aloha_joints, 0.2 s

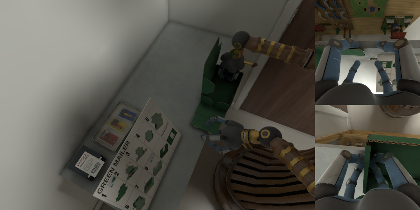R joints -7 3 -6 83 -3 -85 -54, 557 -156 20, 3 -6 -100, 40 92 -4, 9, tips 0 -16 174, 13 3 173, 3 12 172, -12 -6 172. L joints -20 -34 -6 101 -53 -42 29, 399 210 29, 69 22 -69, -68 53 -51, 79, tips 0 49 179, 50 1 179, 0 -49 179, -49 0 179. Torso joints 654. Base. Camera 274 614 972, 40 -31 -86, -70 -71 -7
[-0.355, -0.593, -0.102, 1.771, -0.926, -0.735, 0.510, 0.41, 0.000, 0.049, 0.179, 0.050, 0.001, 0.179, 0.000, -0.049, 0.179, -0.049, 0.000, 0.179, -0.115, 0.059, -0.106, 1.454, -0.060, -1.491, -0.934, 0.04, 0.000, -0.016, 0.174, 0.013, 0.003, 0.173, 0.003, 0.012, 0.172, -0.012, -0.006, 0.172, 0.654, 0.000, 0.000, 0.000]

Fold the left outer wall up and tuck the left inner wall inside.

[-0.363, -0.627, -0.087, 1.886, -0.843, -0.761, 0.451, 0.41, 0.000, 0.050, 0.180, 0.049, 0.000, 0.179, 0.000, -0.049, 0.179, -0.049, 0.000, 0.179, -0.117, 0.059, -0.107, 1.431, -0.066, -1.473, -0.925, 0.00, 0.000, 0.001, 0.163, -0.012, 0.000, 0.155, 0.000, -0.010, 0.156, 0.010, 0.000, 0.156, 0.653, 0.000, 0.000, 0.000]
